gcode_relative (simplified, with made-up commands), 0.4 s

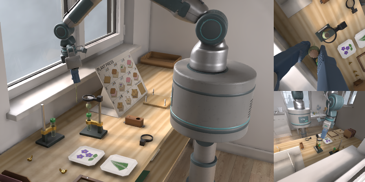R 642 18 276, -18 -7 -98, -57 82 5, 25. Camera -107 1435 882, 28 -88 -38, -95 -31 3

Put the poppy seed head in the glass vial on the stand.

G91 G1 X44.2 Y86.2 Z-7.1 A0.1 B-0.5 C17.7 S24.8
